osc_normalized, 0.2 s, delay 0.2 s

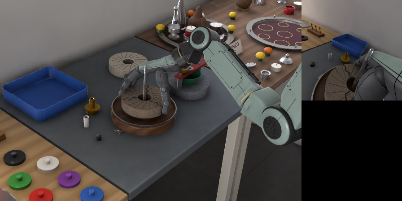R 250 -521 61, 32 12 -94, 49 -87 6, 115, tips 21 -17 145, 27 133 145, 4 132 147, -17 126 145. Base. Camera 871 519 854, -44 -71 -55, -86 50 4

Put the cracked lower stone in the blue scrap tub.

[-0.001, 0.002, 0.015, 0.000, 0.000, 0.000, -1.00, 0.000, 0.000, 0.000, 0.000, 0.000, 0.000, 0.000, 0.000, 0.000, 0.000, 0.000, 0.000, 0.000, 0.000, 0.000]
